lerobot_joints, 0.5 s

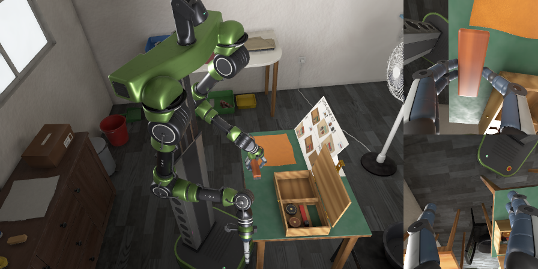R joints -15 -21 116 -39 -85 -105, 352 -219 949, 0 0 -100, -50 87 0, 126, tips 0 -75 146, 12 74 147, -12 74 147. L joints -5 -48 114 -39 -41 -116, 184 256 866, 0 0 -100, 82 57 0, 38, tips 0 27 144, 12 -28 146, -12 -28 146. Torso joints 800. Base. Camera 617 -752 2151, -45 58 -67, 84 53 -11
{"right_j1.pos": -14.9, "right_j2.pos": -21.1, "right_j3.pos": 116.4, "right_j4.pos": -38.6, "right_j5.pos": -84.5, "right_j6.pos": -104.9, "right_grip.pos": 100, "right_thumb_x.pos": 0.0, "right_thumb_y.pos": -74.9, "right_thumb_z.pos": 145.6, "right_index_x.pos": 11.5, "right_index_y.pos": 73.7, "right_index_z.pos": 146.7, "right_middle_x.pos": -11.5, "right_middle_y.pos": 73.7, "right_middle_z.pos": 146.7, "left_j1.pos": -5.1, "left_j2.pos": -47.5, "left_j3.pos": 114.0, "left_j4.pos": -38.8, "left_j5.pos": -40.7, "left_j6.pos": -116.1, "left_grip.pos": 30, "left_thumb_x.pos": 0.0, "left_thumb_y.pos": 27.0, "left_thumb_z.pos": 144.5, "left_index_x.pos": 11.5, "left_index_y.pos": -28.1, "left_index_z.pos": 146.3, "left_middle_x.pos": -11.5, "left_middle_y.pos": -28.1, "left_middle_z.pos": 146.4, "t1.pos": 799.5, "forward.pos": 0.0, "left.pos": 0.0, "turn_left.pos": 0.0}

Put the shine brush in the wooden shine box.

{"right_j1.pos": -14.9, "right_j2.pos": -21.1, "right_j3.pos": 116.4, "right_j4.pos": -38.6, "right_j5.pos": -84.5, "right_j6.pos": -104.9, "right_grip.pos": 100, "right_thumb_x.pos": 0.0, "right_thumb_y.pos": -74.8, "right_thumb_z.pos": 145.6, "right_index_x.pos": 11.5, "right_index_y.pos": 73.6, "right_index_z.pos": 146.8, "right_middle_x.pos": -11.5, "right_middle_y.pos": 73.6, "right_middle_z.pos": 146.8, "left_j1.pos": -7.0, "left_j2.pos": -47.0, "left_j3.pos": 116.2, "left_j4.pos": -37.4, "left_j5.pos": -43.8, "left_j6.pos": -116.9, "left_grip.pos": 18, "left_thumb_x.pos": 0.0, "left_thumb_y.pos": 6.3, "left_thumb_z.pos": 137.7, "left_index_x.pos": 11.5, "left_index_y.pos": -10.7, "left_index_z.pos": 141.5, "left_middle_x.pos": -11.5, "left_middle_y.pos": -10.2, "left_middle_z.pos": 141.5, "t1.pos": 799.5, "forward.pos": -0.1, "left.pos": 0.0, "turn_left.pos": 0.0}
